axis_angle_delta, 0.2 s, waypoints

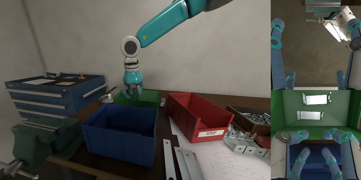R 508 -262 152, 15 -16 -98, -99 -2 -15, 38, tips 0 -26 123, 25 0 123, 0 25 123, -25 0 123. L 477 158 355, 0 0 -100, 0 -100 0, 126, tips 0 73 123, 73 0 123, 0 -73 123, -73 0 123. Head -32 20. Camera 155 -50 327, 80 -50 -34, -53 -85 0

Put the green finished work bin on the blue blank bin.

right position: 0.0 0.0 0.0; rotation: 0.77 0.45 -0.44 0.7; gripper: 3.9; thumb: 0.0 0.0 0.0; index: 0.1 0.0 0.0; middle: 0.0 0.1 0.1; ring: -0.1 0.0 0.1
left position: 0.0 0.0 0.0; rotation: 0.04 -1.00 0.02 0.1
